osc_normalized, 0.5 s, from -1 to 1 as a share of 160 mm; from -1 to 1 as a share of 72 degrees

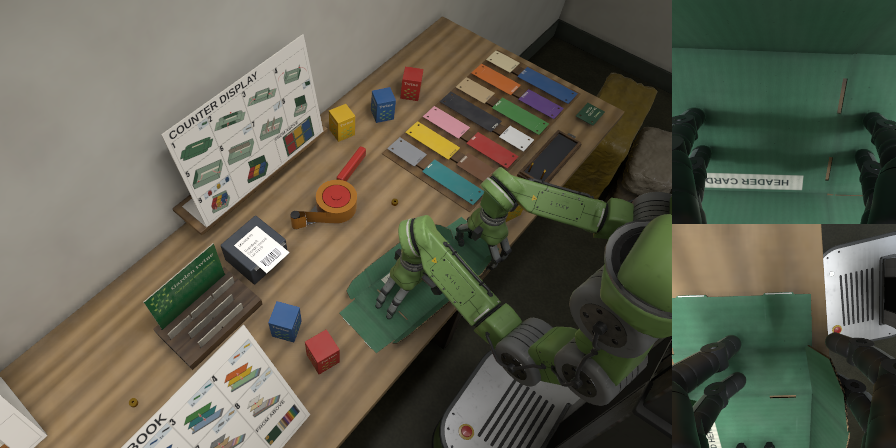R 362 -88 27, -1 1 -100, -98 19 1, 70, tips 18 -43 147, 18 43 147, -18 43 146, -18 -43 147. L 441 114 14, 1 0 -100, 17 99 0, 126, tips 19 74 146, 18 -74 147, -18 -74 147, -18 74 147. Base. Camera 169 701 1272, 35 -42 -84, -78 -63 -1

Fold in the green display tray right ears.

[0.273, 0.241, -0.009, 0.000, 0.000, 0.000, -0.09, 0.000, 0.013, 0.000, 0.000, -0.016, 0.003, 0.000, -0.008, 0.002, 0.000, 0.013, 0.000, 0.002, 0.000, -0.001, 0.000, 0.000, 0.000, -0.86, 0.000, 0.006, 0.006, 0.000, 0.000, 0.000, 0.000, 0.005, -0.008, 0.000, 0.000, 0.000, 0.000, 0.000, 0.000]
